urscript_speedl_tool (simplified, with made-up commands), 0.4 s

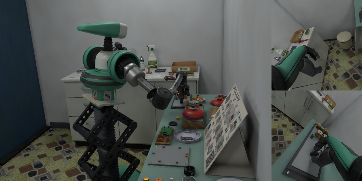R 273 606 1828, 0 100 0, 24 0 97, 26, tips 15 26 124, 24 67 125, 6 67 125, -10 40 63, -21 39 59. L -61 455 2299, 0 100 1, -90 0 -44, 30, tips 15 -24 125, 24 -69 126, 6 -69 125, -10 -41 66, -21 -39 59. Base. Camera 648, -2 28 96, 100 7 0

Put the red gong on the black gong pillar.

right: speedl(in_tool([0.000, 0.000, -0.022, 0.00, 0.00, 0.00]), a=5)
right: rq_move(187)
right: set_thumb([0.000, 0.000, 0.000])
right: set_index([0.000, 0.000, 0.000])
right: set_middle([0.000, 0.000, 0.000])
right: set_ring([0.000, 0.000, 0.004])
right: set_little([0.000, 0.000, 0.000])
left: speedl(in_tool([0.000, 0.000, 0.000, 0.00, 0.00, 0.00]), a=5)
left: rq_move(175)
left: set_thumb([0.000, 0.000, 0.000])
left: set_index([0.000, 0.000, 0.000])
left: set_middle([0.000, 0.000, 0.000])
left: set_ring([0.000, 0.000, 0.000])
left: set_little([0.000, 0.000, 0.000])
set_base([0.000, 0.000, 0.000])
